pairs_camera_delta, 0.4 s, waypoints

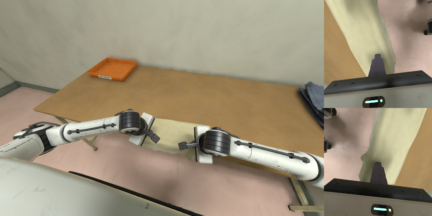R 156 184 544, 2 34 94, 5 -94 34, 0. L -57 140 584, 18 37 91, -42 87 -27, 0. Base. Head 15 48. Camera 1344, 0 -67 -74

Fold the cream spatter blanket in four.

R: position x=+3 y=-8 z=+8 rotation rx=-0.2 ry=+0.0 rz=+0.0 | L: position x=+3 y=-9 z=+9 rotation rx=-0.2 ry=-0.1 rz=+0.1 grip=+1 | base forward=+0 left=+0 turn_left=+0.0 | head pan=-0.1 tilt=+0.0
